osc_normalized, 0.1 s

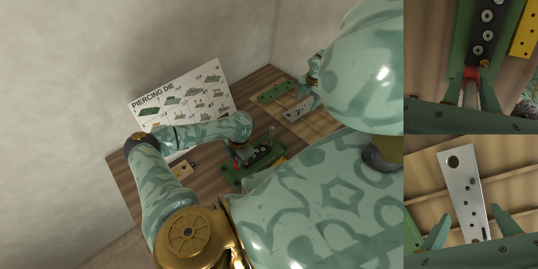R 513 -384 54, 0 0 -100, -98 -21 0, 72. L 354 29 70, 0 1 -100, -97 -26 0, 29. Base. Camera -12 215 779, 60 -12 -79, -33 -94 -12

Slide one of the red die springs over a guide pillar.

[0.000, 0.000, 0.000, 0.000, 0.000, 0.000, -0.30, 0.000, -0.002, 0.000, 0.000, 0.000, 0.000, 1.00, 0.000, 0.000, 0.000]
